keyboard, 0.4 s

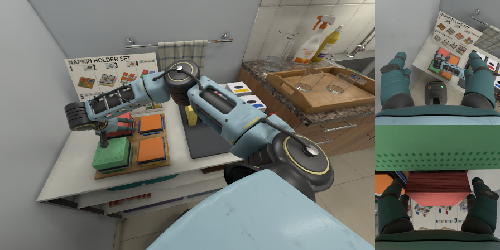R -324 441 367, -11 85 52, -98 0 -20, 112, tips 18 -70 128, 19 71 128, -19 70 129, -19 -69 129. L -282 -107 195, -37 77 52, 77 -6 63, 112, tips 19 66 131, 19 -66 131, -19 -66 131, -19 66 131. Base. Head -41 49. Camera 504, 0 75 66, 100 0 0

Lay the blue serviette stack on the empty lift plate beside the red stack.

R> d2 r24 w1 k1 e1 j1 thumb 0 -3 -1 index 0 2 -1 middle 0 1 -1 ring 0 -2 -1
